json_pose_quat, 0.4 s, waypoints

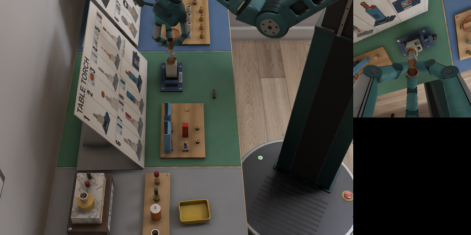R 168 -476 182, -1 -1 -100, -93 37 0, 14, tips 0 -15 151, 14 8 152, -13 7 152. Base. Camera 1082 65 1209, -52 -30 -80, -48 88 -1
{"arm": {"position": [0.168, -0.476, 0.182], "rotation": [0.007, 0.561, -0.827, 0.003], "gripper": 0.014, "thumb": [0.000, -0.015, 0.151], "index": [0.014, 0.008, 0.152], "middle": [-0.013, 0.007, 0.152]}, "base": [0.000, 0.000, 0.000]}

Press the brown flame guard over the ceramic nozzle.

{"arm": {"position": [0.168, -0.477, 0.176], "rotation": [0.009, 0.563, -0.826, 0.004], "gripper": 0.012, "thumb": [0.001, 0.008, 0.137], "index": [-0.016, -0.011, 0.128], "middle": [0.016, -0.007, 0.132]}}
